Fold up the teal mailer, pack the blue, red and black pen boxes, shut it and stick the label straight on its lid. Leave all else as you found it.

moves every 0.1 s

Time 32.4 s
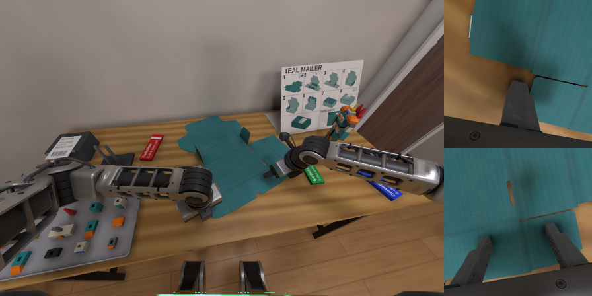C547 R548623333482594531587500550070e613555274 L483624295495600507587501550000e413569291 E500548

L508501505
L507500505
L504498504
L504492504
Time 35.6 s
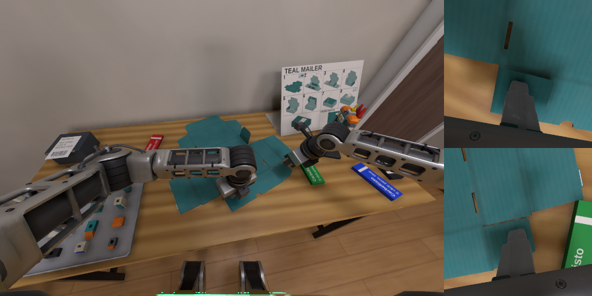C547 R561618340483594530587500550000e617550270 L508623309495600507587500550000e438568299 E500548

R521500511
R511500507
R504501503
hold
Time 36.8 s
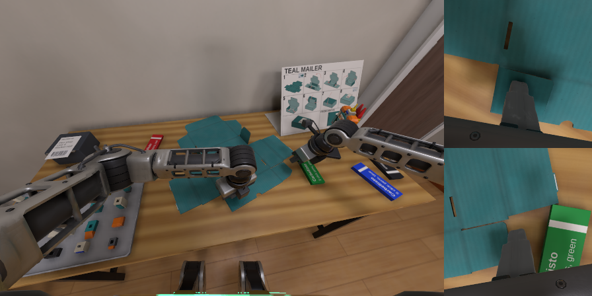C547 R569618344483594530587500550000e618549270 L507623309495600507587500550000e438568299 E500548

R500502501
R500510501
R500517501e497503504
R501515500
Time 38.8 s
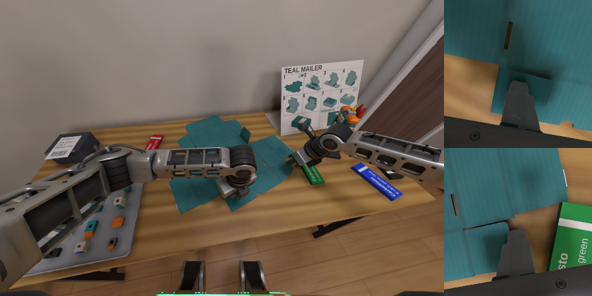C547 R567621342484594530587499549000e617550270 L507623309495600507587501550000e438568299 E500548

R485479492
R481481489
R477486488
R475492486
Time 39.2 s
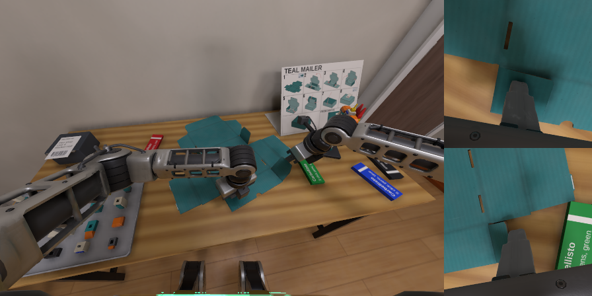C547 R561612339484594531587499549000e618548271 L507623309495600507587500550000e438568299 E500548

R475496486
R477502487e496502506
R478509488
R481516490
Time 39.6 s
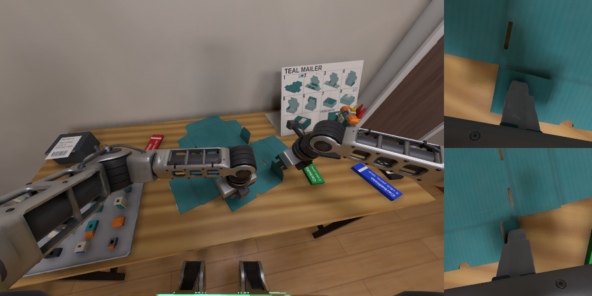C547 R551611333483594530587500550000e616550273 L508623309495600507587500550000e438568299 E500548

R484521492
R490525495
R494526497
R498517499
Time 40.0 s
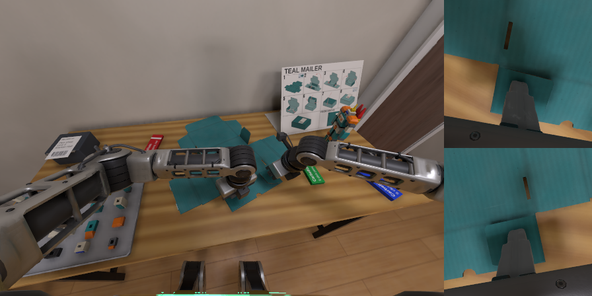C547 R544622329483594530587500550000e613555275 L508623309495600507587500550000e438568299 E500548

R501504501 L499506500
R506489504 L495492497
R513476508 L488476494
R519475511 L481472490
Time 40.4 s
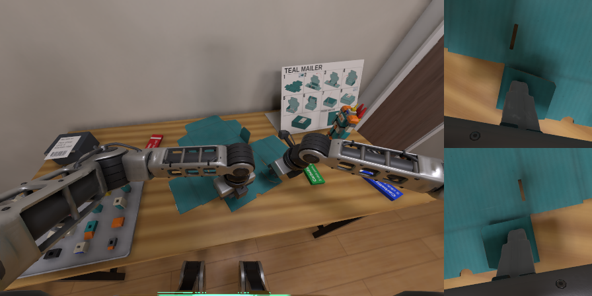C547 R546617331483594530587500550000e614553273 L505618307495600507587501550000e435567299 E500548

R522483512 L477481487
R523492514 L477492487
R522496513 L479496488
R513488507501500501500 L487485494499500500500e486489503
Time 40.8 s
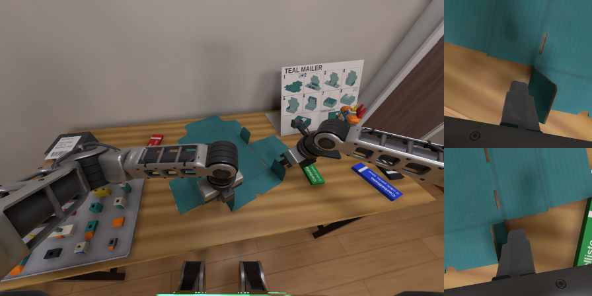C547 R556612336483594530587500550000e617549271 L495613302495600507587500550000e426566298 E500548

R503478503503500502500 L494474503498500499500e492474512
R498477500510500505500 L491476521493500496500e485475508
R496483498516500509540 L485484538488500494500
R494490495519500511540 L482493548486500493500
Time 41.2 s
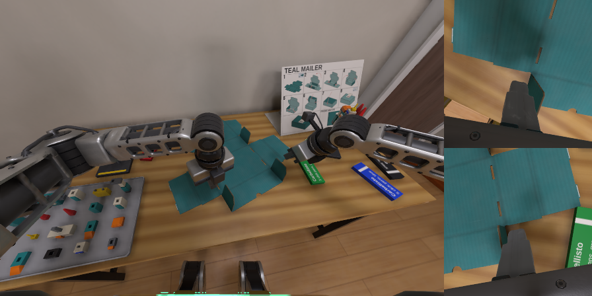C547 R556603337476587542587500550008e621545264 L490603310501600497587501550000e419557300 E500548

R492495492519500511537 L482500551486500492540
R491499490519500511500 L481503551487500492540
R492500490518500511500 L480503550487500492540
R494501491514500508500 L483502545488500493500
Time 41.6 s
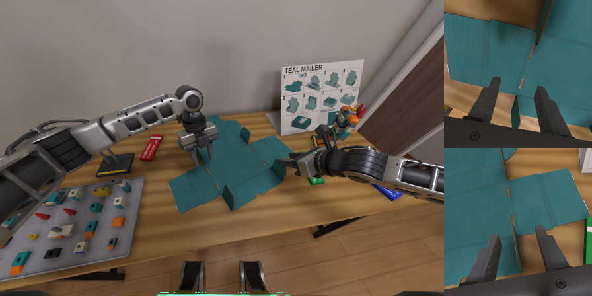C547 R553602333464569563587500550045e626544252 L483603330511597479587501550045e418555301 E500548

R496501494510500505500 L485502540490500494500
R497500496507500504500 L486502536491501495500
L488502531493501496500
L492502522495500497500
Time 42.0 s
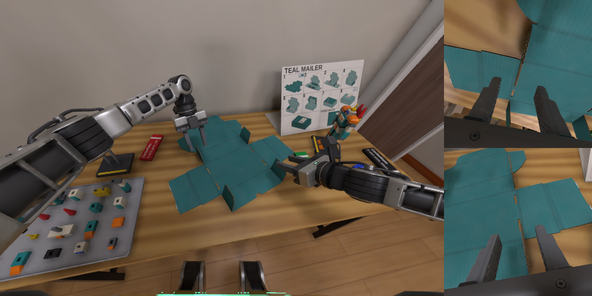C547 R551602330459557571587500550045e626544249 L476604348521590462587500549044e430551306 E500548

R500501501 L496501511
hold
R500500500
hold
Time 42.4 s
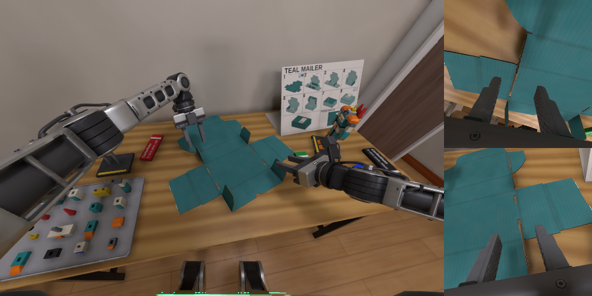C547 R551602331459557571587500550045e626545249 L475604351523589461587500549044e434549307 E500548

hold
hold
R500499500 L500501499
hold
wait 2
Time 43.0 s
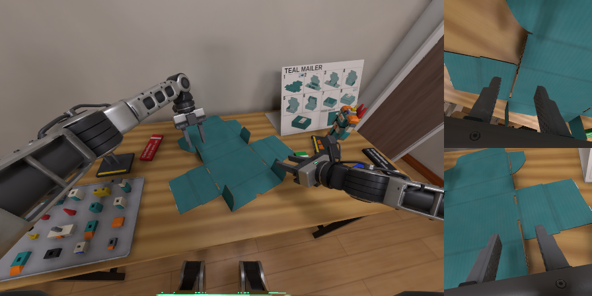C547 R551602331459557571587500550045e626544249 L475604351522589461587500549044e434550307 E500548

R500510500 L500510500
R499521499 L500520499
R499525499 L500524499
R500522500 L499522500
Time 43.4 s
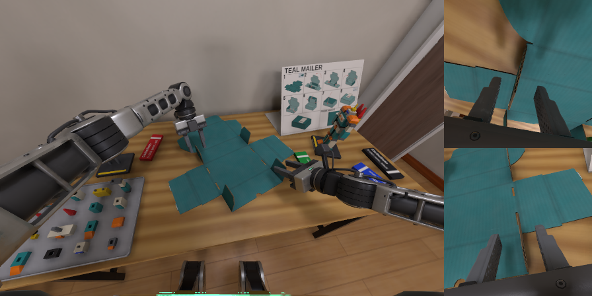C547 R551609330459557571587500550045e625549249 L475611351522589461587500550044e436552306 E500548

R500513500e498505503 L500514500
hold
hold
R500501499500500500460 L500500500500500500460
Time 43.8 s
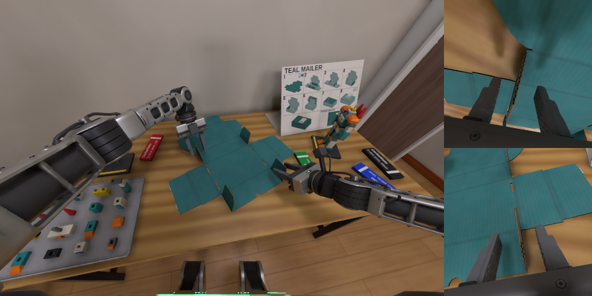C547 R551612330459557571587500550045e624550250 L475614351522589461587500549044e437553306 E500548

R500500500500500500460 L500500500500500500460
R500500500500500500460 L500500500500500500469
hold
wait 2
L499500500
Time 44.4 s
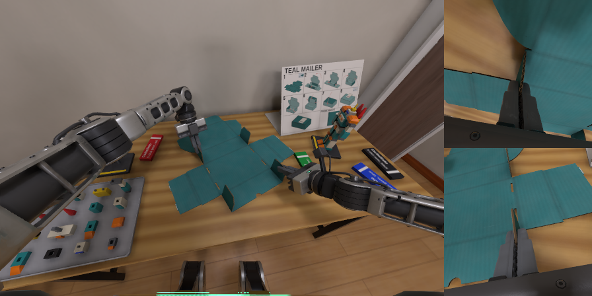C547 R551612330459557571587500550002e624550250 L475614351522589461587500549002e437553306 E500548

R499500499500499500500 L497500498
R497500497 L495500494499499500500
R493500494500498499500 L490500488499498500500
R489500491500496499500 L487500482500497500500e463507491
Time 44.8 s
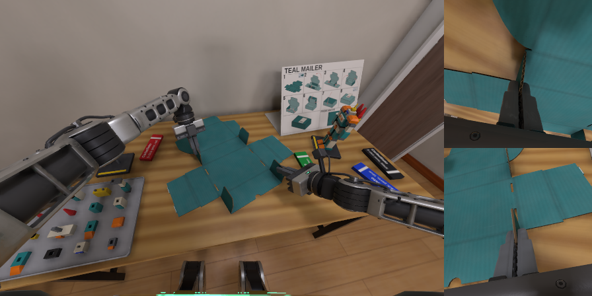C547 R550612329458557571586500551002e624550250 L473614349523589461586500550002e431555304 E500548

R488500490500496500500 L485500480500496500500
R488500490499496500500 L486500480500496501500
R491499494496497498500 L490500485501498502500
R494498499493498495500 L494499490503499502500
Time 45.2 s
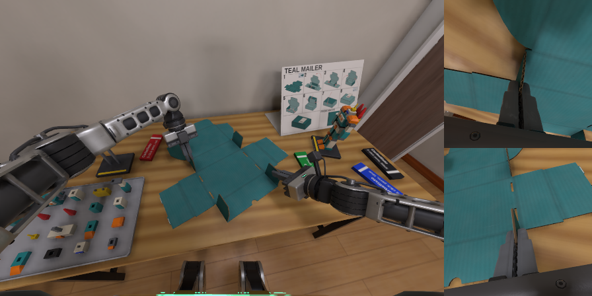C547 R545612325455559567583501556002e624551251 L467614340524590463583500555002e417558299 E500548

R495497503490500492500 L498498493506499504500
R496496506487500490500 L501497495508500506500
R496497507485500490500 L502496496510501507500
R496498507484501490500 L503496496511501507500
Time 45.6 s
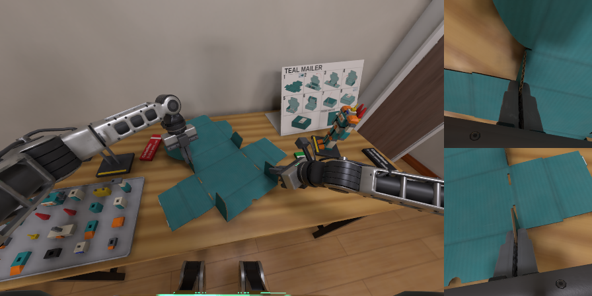C547 R542610327463576554582500557002e622549261 L467613338517595475583500556002e411557297 E500548

R495498507484501490500 L503496495511501508500
R494498507484500490500 L504496494512501509500
R494499508485500490500 L504496494513501509500
R494499508485500490500 L505497494513501508500
